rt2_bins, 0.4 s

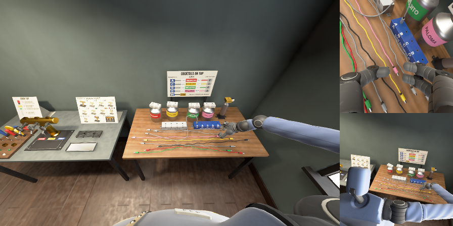R 721 -517 141, 49 19 -85, 75 -59 30, 28, tips 0 -26 159, 15 24 160, -15 24 160. Base. Camera 137 -17 971, 72 -5 -70, -8 -100 -1

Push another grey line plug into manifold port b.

0 99 93 118 100 165 159 209 128 128 128 128 128 128 128 128 128 128 128 128
